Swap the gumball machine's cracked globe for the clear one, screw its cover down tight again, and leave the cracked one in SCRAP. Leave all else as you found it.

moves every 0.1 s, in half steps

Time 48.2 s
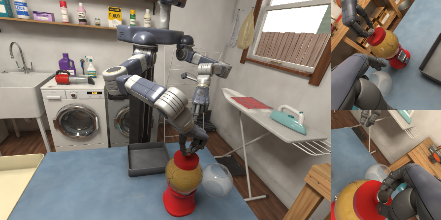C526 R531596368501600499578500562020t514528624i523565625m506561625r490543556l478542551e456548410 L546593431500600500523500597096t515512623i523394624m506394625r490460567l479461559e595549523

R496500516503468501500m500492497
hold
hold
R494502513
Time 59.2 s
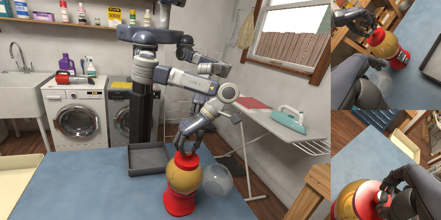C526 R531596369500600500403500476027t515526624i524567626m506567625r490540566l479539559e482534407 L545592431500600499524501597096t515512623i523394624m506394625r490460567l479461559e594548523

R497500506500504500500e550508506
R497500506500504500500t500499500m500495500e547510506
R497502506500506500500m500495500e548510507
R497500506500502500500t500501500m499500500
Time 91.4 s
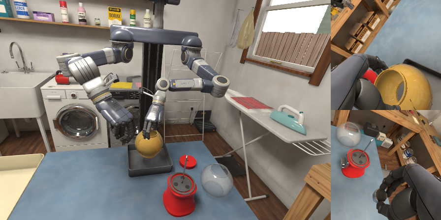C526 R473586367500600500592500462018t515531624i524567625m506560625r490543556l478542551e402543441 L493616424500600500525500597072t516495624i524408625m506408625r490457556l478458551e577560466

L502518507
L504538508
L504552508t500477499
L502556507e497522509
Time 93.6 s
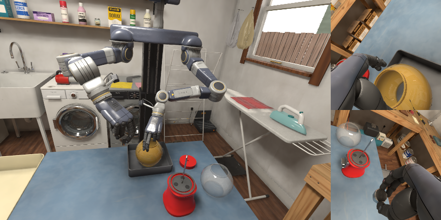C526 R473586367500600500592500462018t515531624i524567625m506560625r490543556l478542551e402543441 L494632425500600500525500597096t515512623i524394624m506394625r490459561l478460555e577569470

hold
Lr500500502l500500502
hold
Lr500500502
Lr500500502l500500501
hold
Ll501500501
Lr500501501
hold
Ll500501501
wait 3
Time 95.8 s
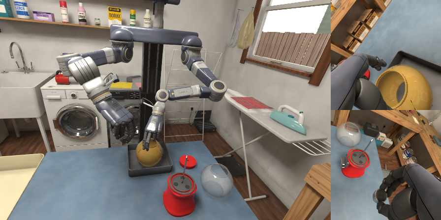C526 R473586367500600500592500462018t515531624i524567625m506560625r490543556l478542551e402543441 L494630425500600500524500597096t515512623i524394624m506393625r490460566l479461560e577568470

L508474503
L525474494
L549476482e538470507
L570486470e549470518
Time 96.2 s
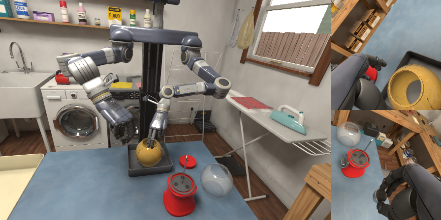C526 R473586367500600500592500462018t515531624i524567625m506560625r490543556l478542551e402543441 L501624421500600500525500597096t515512623i524394624m506393625r490460566l479461560e582564471

L586496463e552474526
L591500461e549476529
L591502461e542478526
L591502461e534478523
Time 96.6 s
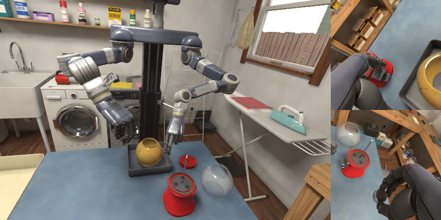C526 R473586367500600500592500462018t515531624i524567625m506560625r490543556l478542551e402543441 L521624411500600500525500597096t515512623i524394624m506393625r490460566l479461560e594559478

L591502461e525480518
L592502459e519476511
L589502460
L589500460
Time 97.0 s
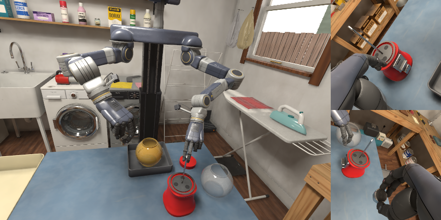C526 R473586367500600500592500462018t515531624i524567625m506560625r490543556l478542551e402543441 L541624401500600500525500597096t515512623i524394624m506393625r490460566l479461560e602554485

L588500462
L588500462
L587502461
L588502462e482510479
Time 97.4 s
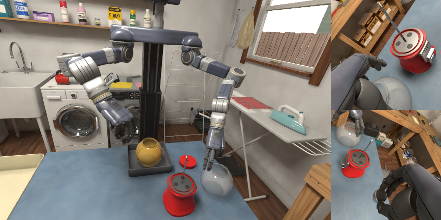C526 R474586367500600500592500462018t515531624i524567625m506560625r490543556l478542551e402543441 L562624391500600500524500597096t515512623i524394624m506393625r490460566l479461560e605552488

L583506464e475518474
L558514474
L529522491
L508514501
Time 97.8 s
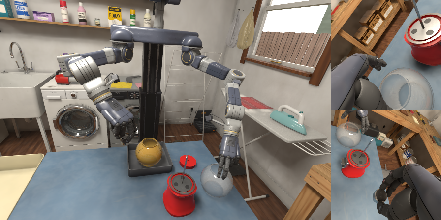C526 R474586366500600500592500462018t515531624i524567625m506560625r490543556l478542551e402543441 L573627386499600500525500597096t515512623i524394624m506393625r490460566l479461560e603554487

L501504504
hold
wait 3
L496498505
hold
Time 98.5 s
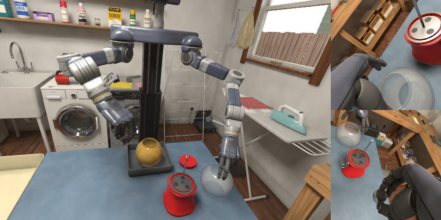C526 R474586367500600500592500462018t515531624i524567625m506560625r490543556l478542551e402543441 L573628386500600500525500597096t515512623i524394624m506393625r490460566l479461560e603555487

L496496505
hold
hold
hold
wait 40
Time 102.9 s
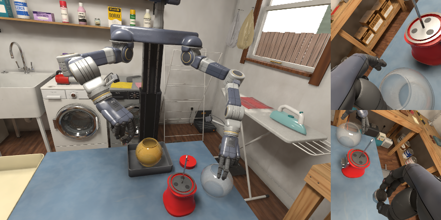C526 R474586367500600500592500462018t515531624i524567625m506560625r490543556l478542551e402543441 L573627386500600500525500597096t515512623i524394624m506393625r490460566l479461560e603555487

L500508506t500492501i500506501m500504500
L500518506t500491501i500509501m500505500
L499520508t500492501m500505500
L498516506t500494500i500506500m500505500
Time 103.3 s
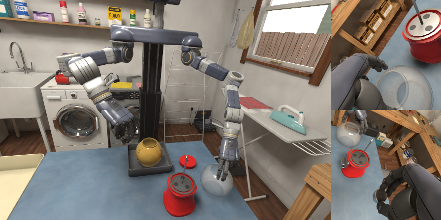C526 R474586367500600500592500462018t515531624i524567625m506560625r490543556l478542551e402543441 L573631386500600500525500597087t515503624i524403625m506398625r490460566l479461560e602557487

L498510506t500494500i500506500m500505500
L498504506t500495500i500506500m500505500
L498500506t500493500i500506500m500505500
Lt500499500i500501500m500505500
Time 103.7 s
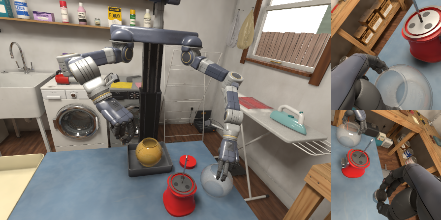C526 R473585367500600500592500462018t515531624i524567625m506560625r490543556l478542551e402543441 L573632386500600500525500597077t515498624i524409625m506405625r490460566l479461560e602558487

Lm500505500
Lm500505500
Lm500505500
Lt500497500i499502500m501500500
Lt501488501i499506501m500503500r500499499l500499499
Lt501479500i499510500m500507499r500500497l501500497
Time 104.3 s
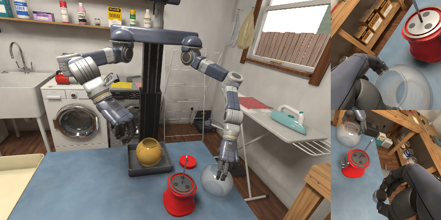C526 R474586367500600500592500462018t515531624i524567625m506560625r490543556l478542551e402543441 L573632386500600500525500597074t515498624i524409625m506409625r490460566l479461559e602558487

L498496506t501474499i499512500m500511499
L498494506t501476499i499513500r500500497l501500497
L498490506m500512499r500500497l501500497
L498482506i499513500
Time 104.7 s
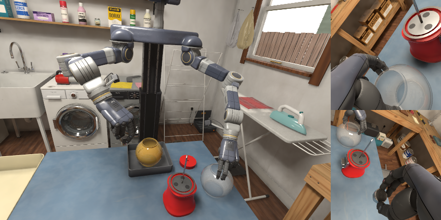C526 R474586366500600500592500462018t515531624i524567625m506560625r490543556l478542551e402543441 L573632386500600500525500597072t515497624i524409625m506409625r491460562l480461555e602558487

L498468506r500500497l500500498e482490472
L498454506r499500497l500500498
L497432503
L493416502r500499498l500499498
